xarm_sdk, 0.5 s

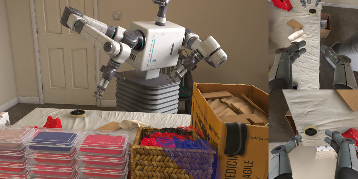R 253 -558 133, -30 -36 -88, 76 -65 1, 64, tips 0 -41 146, 12 40 147, -12 40 147. L 470 -279 209, -50 -54 -68, -74 67 0, 40, tips 0 29 145, 12 -28 146, -12 -28 146. Camera 1310 -1188 504, -75 60 -28, 63 78 1
right.set_servo_cartesian([252.6, -557.8, 133.0, 179.6, 27.9, 49.2])
right.set_gripper_position(430)
right.move_thumb(0.0, -41.0, 145.8)
right.move_index(11.5, 40.0, 147.1)
right.move_middle(-11.5, 40.0, 147.1)
left.set_servo_cartesian([470.3, -279.2, 208.7, 179.9, -47.5, -132.4])
left.set_gripper_position(266)
left.move_thumb(0.0, 29.1, 145.3)
left.move_index(11.5, -27.5, 146.3)
left.move_middle(-11.5, -27.5, 146.3)

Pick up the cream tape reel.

right.set_servo_cartesian([187.2, -615.2, 100.7, 179.7, 13.3, 43.7])
right.set_gripper_position(725)
right.move_thumb(0.0, -62.7, 145.9)
right.move_index(11.5, 62.0, 146.2)
right.move_middle(-11.5, 62.0, 146.2)
left.set_servo_cartesian([469.3, -278.7, 209.2, 180.0, -47.5, -132.4])
left.set_gripper_position(270)
left.move_thumb(0.0, 29.4, 145.4)
left.move_index(11.5, -27.9, 146.4)
left.move_middle(-11.5, -27.9, 146.4)
